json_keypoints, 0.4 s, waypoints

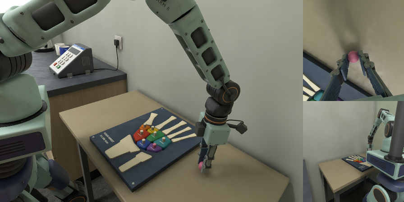R 540 -221 43, 0 0 -100, -40 -92 0, 27. Base. Camera 152 -527 516, 43 77 -47, 89 -46 5
{"arm": {"points": [540.1, -221.1, 163.1, 549.7, -199.1, 43.1, 531.0, -242.4, 43.0]}, "base": [0.0, 0.0, 0.000]}

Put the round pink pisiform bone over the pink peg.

{"arm": {"points": [512.7, -183.0, 213.8, 521.2, -163.7, 93.9, 504.8, -201.6, 93.8]}, "base": [-0.1, -0.2, 0.000]}
